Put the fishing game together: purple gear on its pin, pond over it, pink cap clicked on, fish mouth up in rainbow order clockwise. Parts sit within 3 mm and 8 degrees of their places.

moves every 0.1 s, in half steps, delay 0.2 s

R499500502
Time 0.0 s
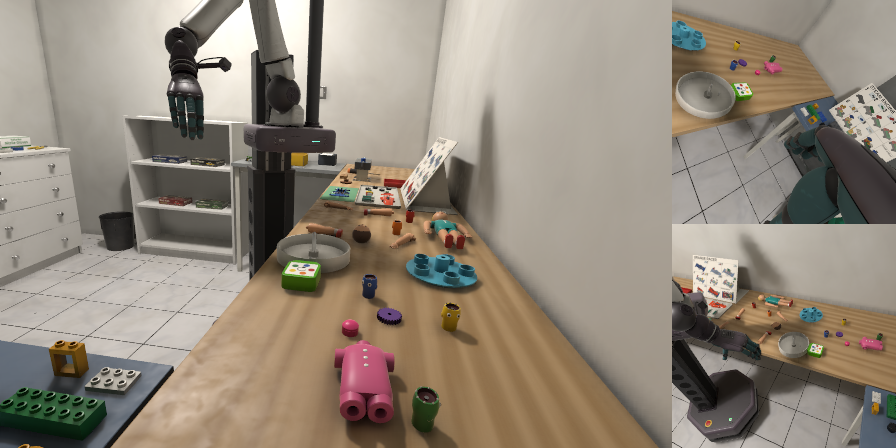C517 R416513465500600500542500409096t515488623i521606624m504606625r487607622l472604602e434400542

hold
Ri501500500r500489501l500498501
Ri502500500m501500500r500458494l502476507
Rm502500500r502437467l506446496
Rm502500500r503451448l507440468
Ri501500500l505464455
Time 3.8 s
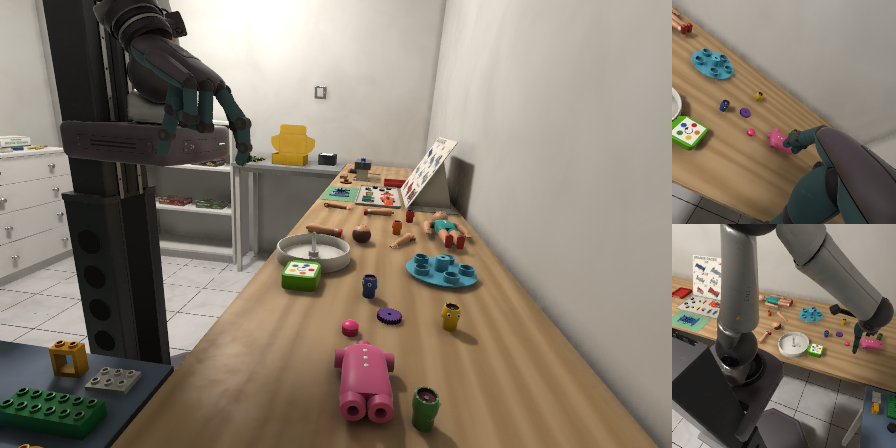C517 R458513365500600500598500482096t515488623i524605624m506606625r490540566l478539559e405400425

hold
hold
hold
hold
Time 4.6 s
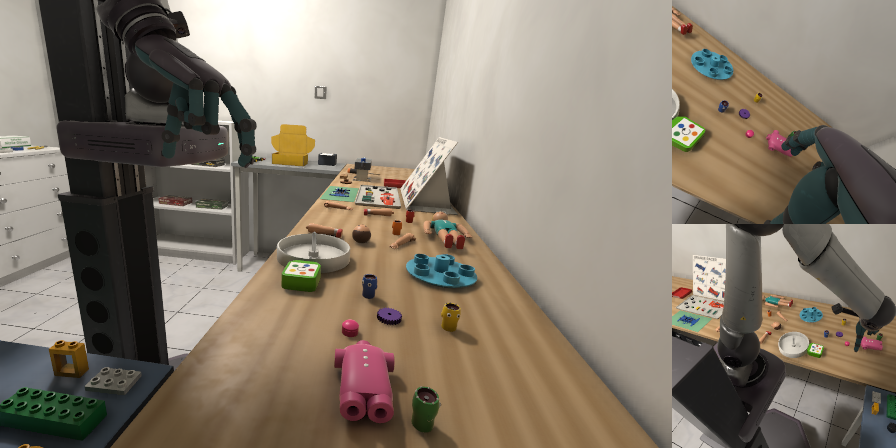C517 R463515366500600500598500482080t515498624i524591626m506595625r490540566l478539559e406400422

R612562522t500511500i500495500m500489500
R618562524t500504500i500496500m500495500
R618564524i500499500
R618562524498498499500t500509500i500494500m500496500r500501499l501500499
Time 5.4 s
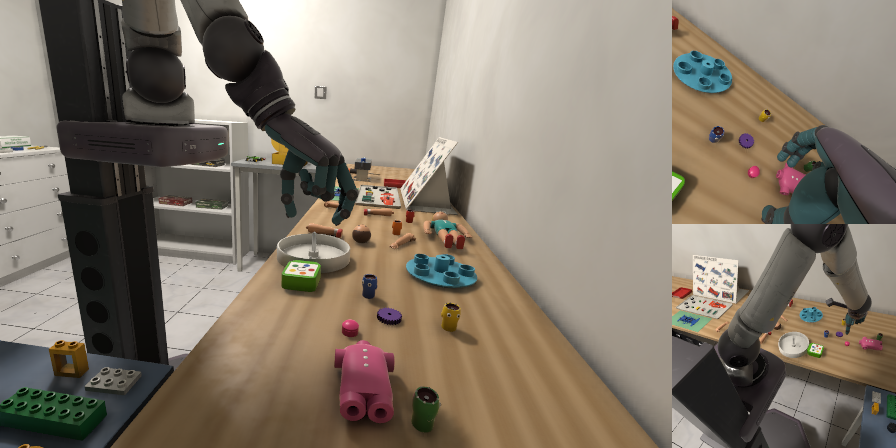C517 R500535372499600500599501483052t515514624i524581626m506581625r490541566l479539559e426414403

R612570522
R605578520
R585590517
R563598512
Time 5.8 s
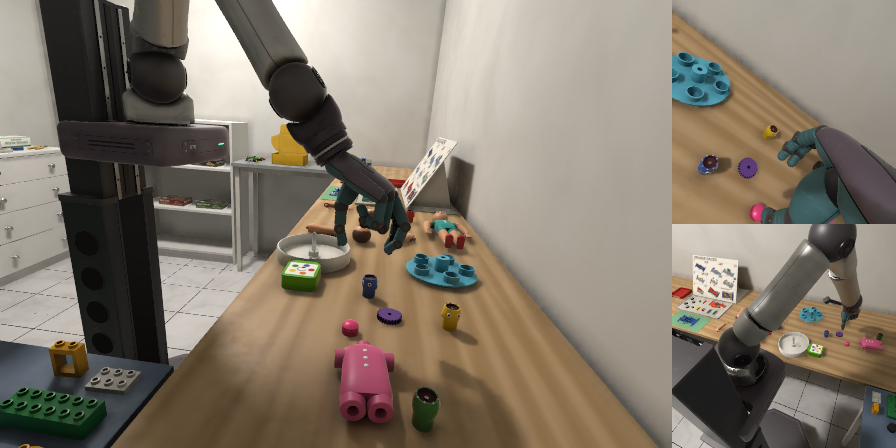C517 R522549376499600500599501483058t515510625i524583626m506583625r490540567l479539560e442426399

R538590507
R518572503
R504544501
hold
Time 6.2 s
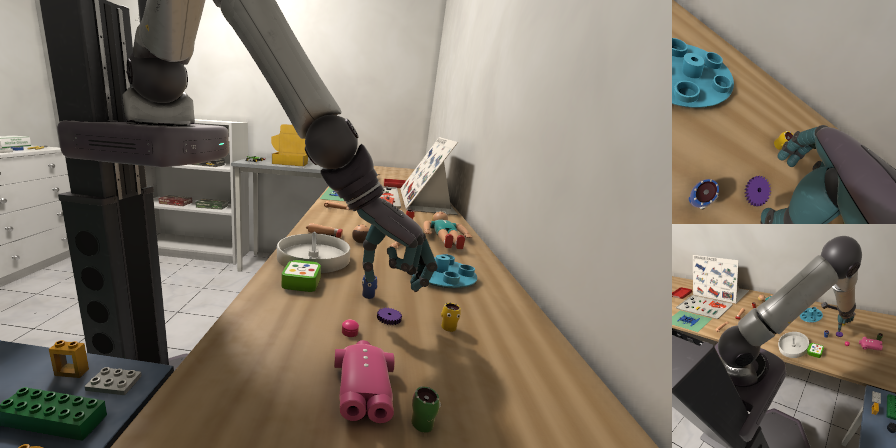C517 R528564377499600500599501483058t515510625i524583626m506583625r490540567l479539560e449441391

hold
R499498502501498498500
hold
hold
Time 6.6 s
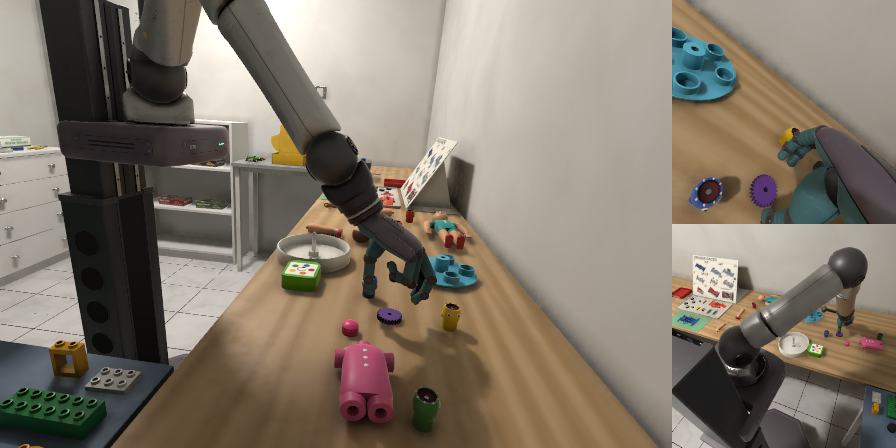C517 R528566377500600500599500483058t515510625i524583626m506583625r490540567l479539560e448444388

hold
hold
hold
R496498501
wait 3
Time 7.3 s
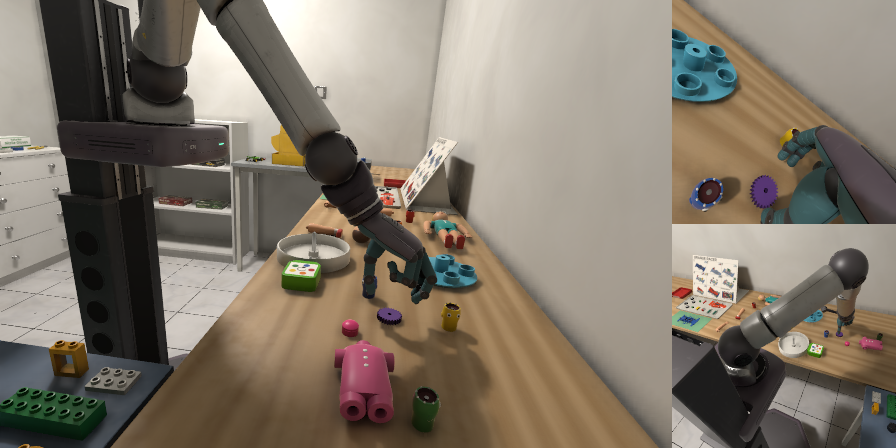C517 R528566378500600500599500484058t515510625i524583626m506583625r490540567l479539560e447444388

R498522499t500505500i500495500m500495500
R499544498t501510499m500495499r500500499l500500499
R499560496t500504500m500496500l500500499
R501554498t500512498i500494499m500494499r500500499
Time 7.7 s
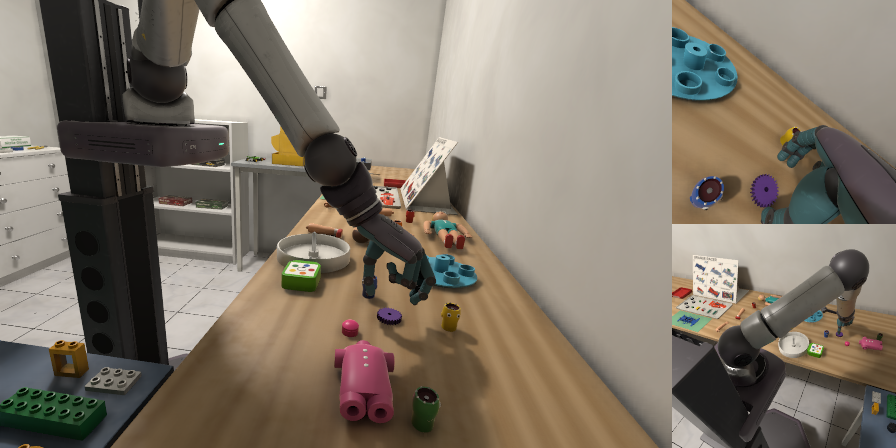C517 R528569377500600500599500484049t515515624i524579626m506580625r490540566l479539560e447447386

R498538499t499498500i500499500m500499500l500500501
Ri500501500m500501500
Rt500494501
Rt500494501i500504501r500500501
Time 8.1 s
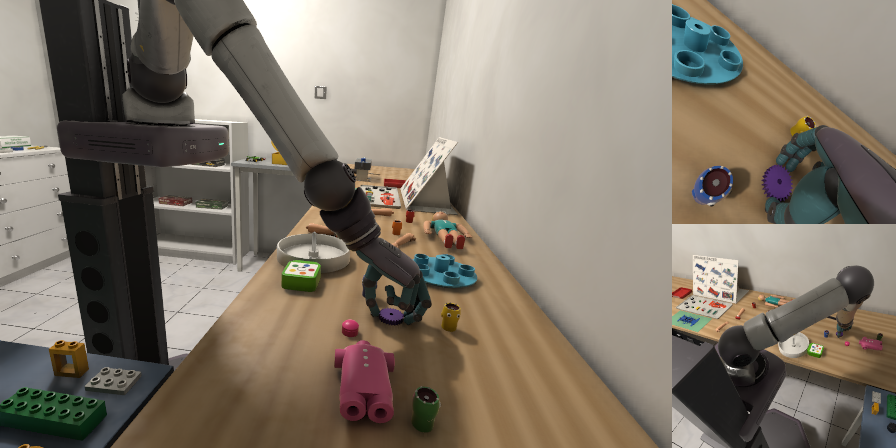C517 R528576377500600500599500484041t515520624i524575625m506577625r490540566l479539560e446454382

Rt500493501
Rt499493501
Rt499503500i500495500m500496500
R495502503
Ri500494500m500496500
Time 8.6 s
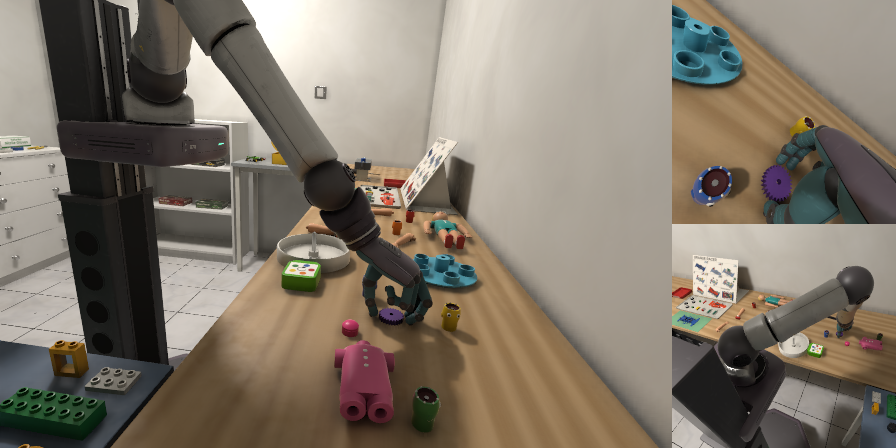C517 R529575377500600500599500484044t515518624i524576626m506577625r490540566l479539560e447454382

Rt500505500i500494499m500496500
Rt500504500i500494499m500496500
Rt500504500i500494500m500496500
R499502502t500499500i499500500m500496500
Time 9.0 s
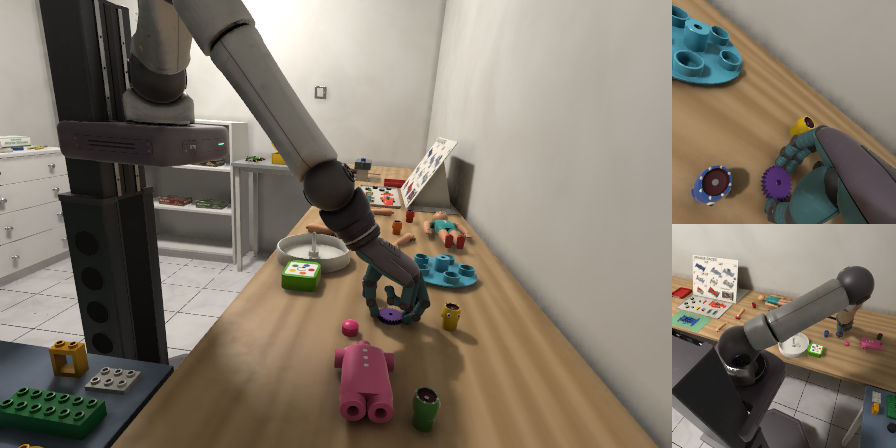C517 R528575377500600500599500484035t515522624i524571625m506571625r490540566l479539560e446454382

Ri500501500m500496500
Rt501504500i500497500m500499500r500500499l500500499
Rt501509498i500495499m500499499r500500497l500500497
R497492503t500511498i499494499m500498499l501500497
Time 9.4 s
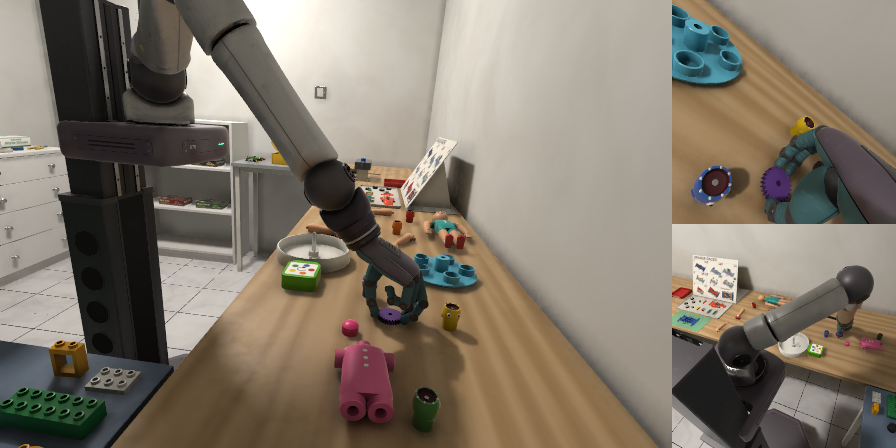C517 R528575377500600500599500484034t515521625i524570626m506569625r490540566l478539560e447454382

R497474503i499494499m500497499r500500497
R490448512m500496499r500500497l501501497
R480422525500498500500t501509499
R463418548r500500497l500500498
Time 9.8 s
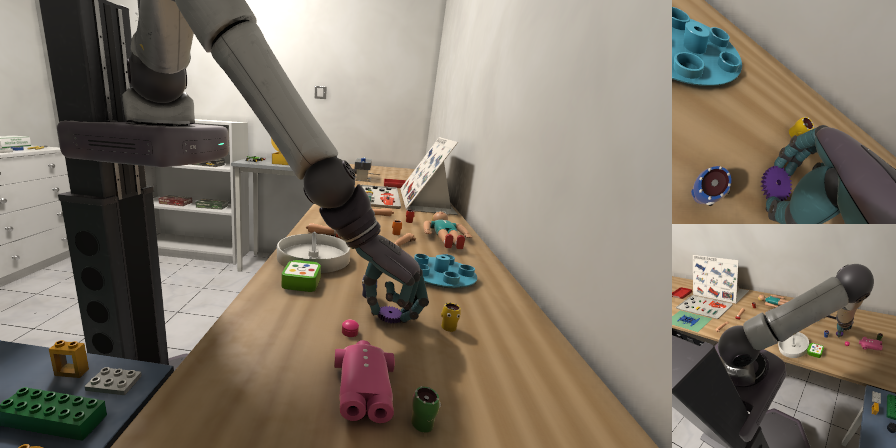C517 R528572377500600500599500484032t514522624i524570626m506570625r490540562l479540556e446450384

R446428570500496500500r500500497l500500498e439438501
R432450589500494500500e423466477
R425470599499494502500r500501497l500501498e419492464
R424482603500494500500e428508462
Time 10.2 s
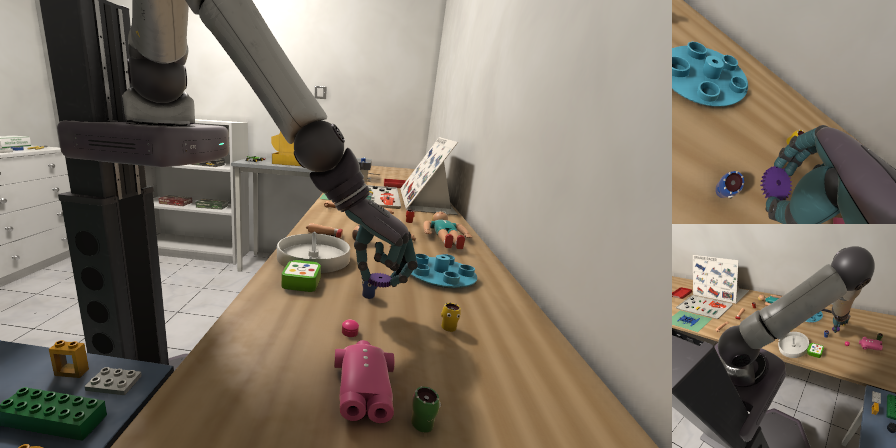C517 R521560387500600500599500486032t515522624i524570626m506569625r491540559l479540553e437439384

R423490605500494500500e437518465
R422492604500494500500r499501499l500501499e448518472
R421494606500494500500e459520477
R423494605500494500500e470520481
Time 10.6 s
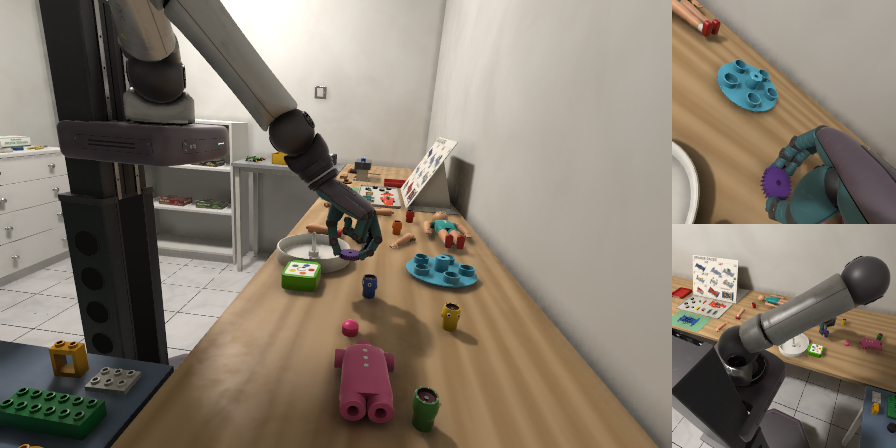C517 R508557404500600500599500489032t515522624i524570626m506569625r490541557l478541552e425441378

R427494601500494500500r500502499e482522484
R435494587502494501500e489518488
R446494572e495516490
R463496548
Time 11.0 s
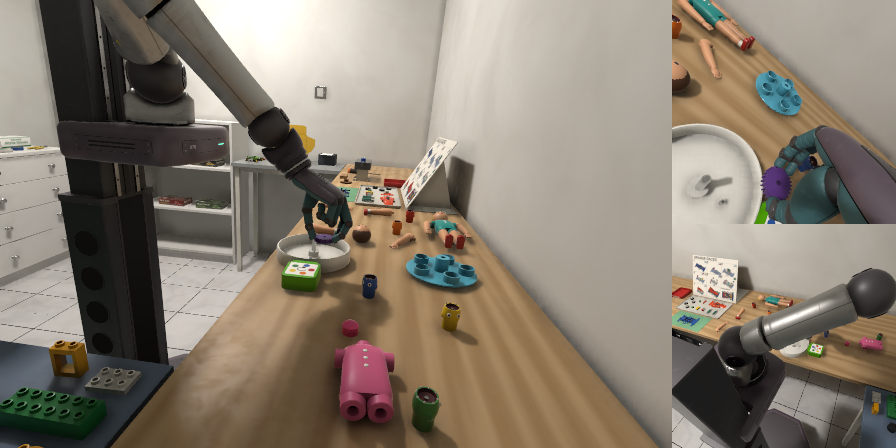C517 R494556423500600500600500493032t515522624i524570626m506569625r490543556l478542551e421445375

R480498525500498500500
R491500510
hold
hold
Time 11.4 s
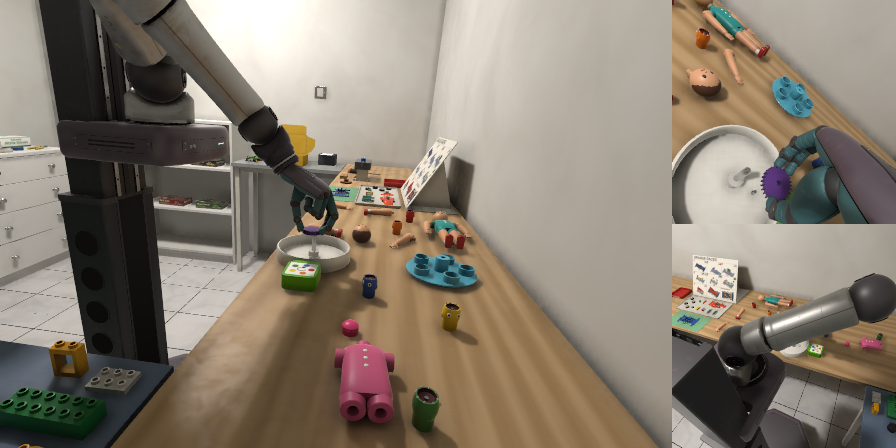C517 R491556427500600500600500494032t515522624i524570626m506569625r490543556l478542551e421447374

hold
R499516502
R499532502
R499552502
R500560500e513574477
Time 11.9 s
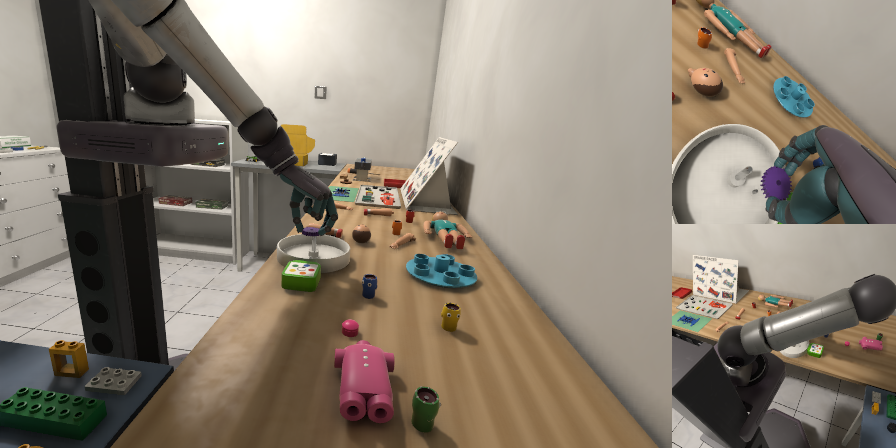C517 R491558428500600500600500494032t515522624i524570626m506569625r490543556l478542551e422449373

R500562500e511578478
R498556501e507570483
R498546499e507554490
R498534501e504540493
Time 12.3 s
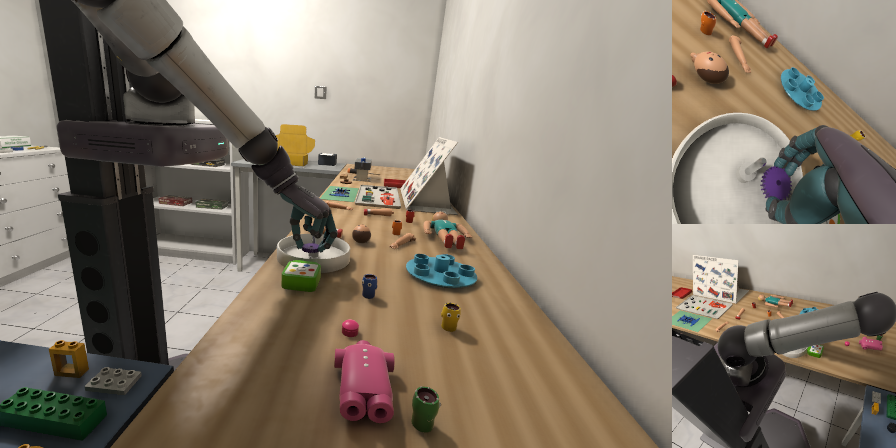C517 R491569427500600500600500494032t515522624i524570626m506569625r490543556l478542551e424461370

R498520499e503524497
R498508501e501512498
Re500504500
hold
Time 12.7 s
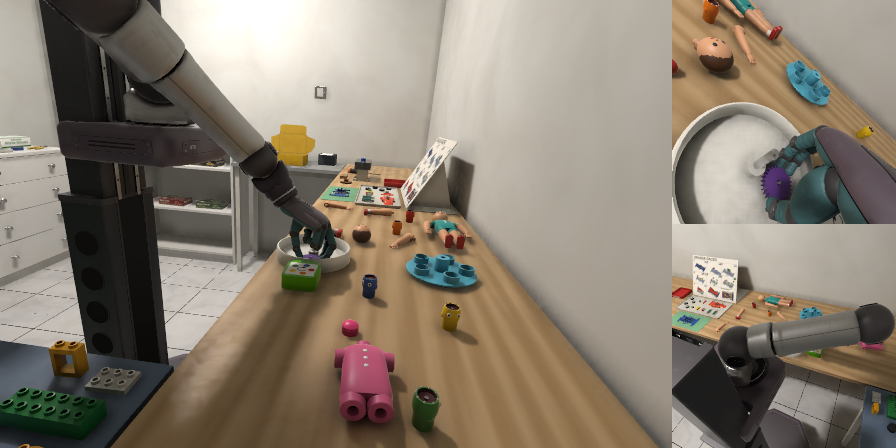C517 R491573428500600500600500494032t515522624i524569626m506569625r490543556l478542551e424466369

hold
Rt501505499i500497499m500498499
R500496500t500501500i500500501m500499500
R502480501t500498500i500502500m500502500
R508460500t500496500i500504500m500504500
R535442500t500493500i500509499m500508500r500499502l500499501e520434525
R567438499t500495500i500507500r500496504l500500503e540424535
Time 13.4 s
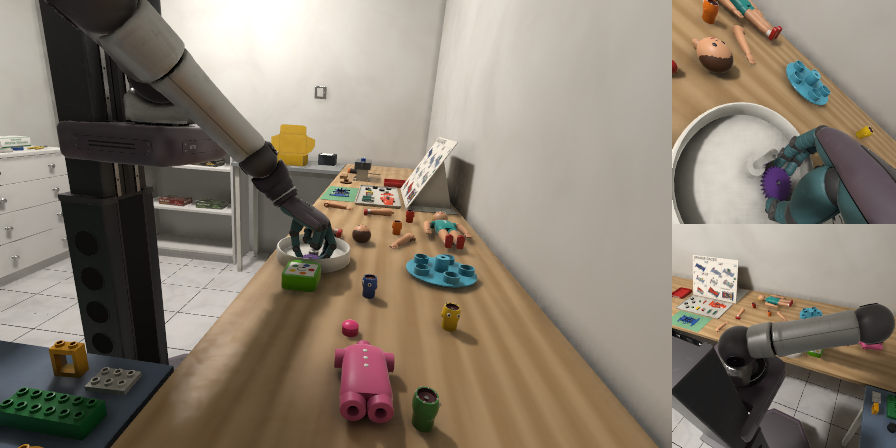C517 R491572427500600500600500494035t514520625i524571626m506570625r490543556l478542551e425463370

R601450496r500499505l500499504e564436544
R621466498t501500500i499500500r500499503e580452548
R632482497r500501504l501498504e587472551
R637490496e591484554
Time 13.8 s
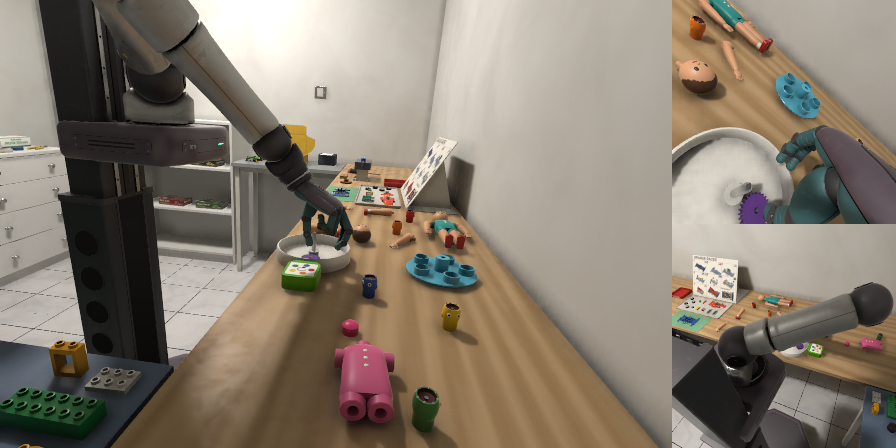C517 R503563427500600500600500494048t514515625i524579626m506578625r490541560l478541555e434452376

R637494494r500500503l501499503e589490557
R637494494e586494561
R635494494r500500502e585500565
R635494496r500499501l500500501e584506568
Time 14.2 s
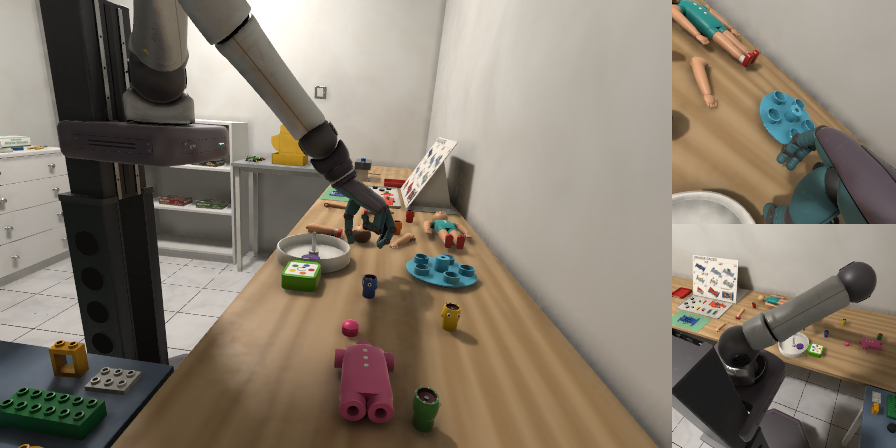C517 R526561426499600500600501494047t515516625i523578626m506578625r490541564l479539559e449449386

R633494495r500499501e578514567
R626496495e570528558
R606496495e553538539
R578496498
